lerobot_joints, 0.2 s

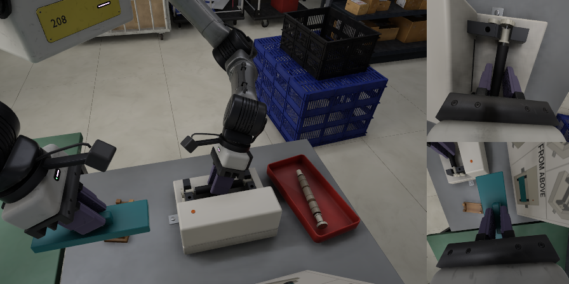R joints 18 50 -7 127 -112 98 -6, 432 -317 227, 30 30 -91, 71 -71 0, 13. L joints 46 13 -65 87 64 -78 -78, 478 -53 55, -9 -43 -90, -68 68 -26, 24. Torso joints 383. Base. Camera 713 -423 583, -41 62 -67, 84 55 -1
{"right_j1.pos": 17.5, "right_j2.pos": 50.3, "right_j3.pos": -6.5, "right_j4.pos": 127.0, "right_j5.pos": -112.1, "right_j6.pos": 97.9, "right_j7.pos": -5.8, "right_grip.pos": 14, "left_j1.pos": 45.7, "left_j2.pos": 13.4, "left_j3.pos": -64.5, "left_j4.pos": 87.0, "left_j5.pos": 63.5, "left_j6.pos": -77.5, "left_j7.pos": -78.0, "left_grip.pos": 25, "t1.pos": 382.8, "forward.pos": 0.0, "left.pos": 0.0, "turn_left.pos": 0.0}

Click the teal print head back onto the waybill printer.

{"right_j1.pos": 17.6, "right_j2.pos": 50.3, "right_j3.pos": -6.5, "right_j4.pos": 127.0, "right_j5.pos": -112.0, "right_j6.pos": 97.9, "right_j7.pos": -5.8, "right_grip.pos": 0, "left_j1.pos": 45.7, "left_j2.pos": 13.4, "left_j3.pos": -64.5, "left_j4.pos": 87.0, "left_j5.pos": 63.5, "left_j6.pos": -77.6, "left_j7.pos": -77.9, "left_grip.pos": 29, "t1.pos": 382.8, "forward.pos": 0.0, "left.pos": 0.0, "turn_left.pos": 0.0}
